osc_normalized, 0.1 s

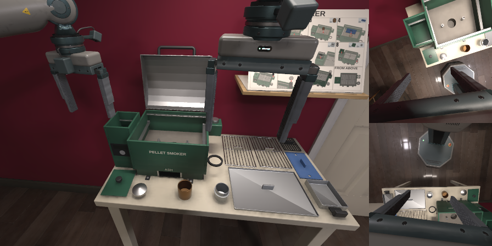R 442 -15 417, 0 0 -100, 0 100 0, 128. L 507 420 363, 0 0 -100, 0 -100 0, 128. Base. Head 15 32. Camera 141 26 608, 81 22 -54, 27 -96 0

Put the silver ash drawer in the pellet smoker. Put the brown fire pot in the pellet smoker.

[0.000, 0.000, 0.000, 0.000, 0.000, 0.000, -1.00, 0.000, 0.000, 0.000, 0.000, 0.000, 0.000, -1.00, 0.000, 0.000, 0.000, 0.000, 0.000]
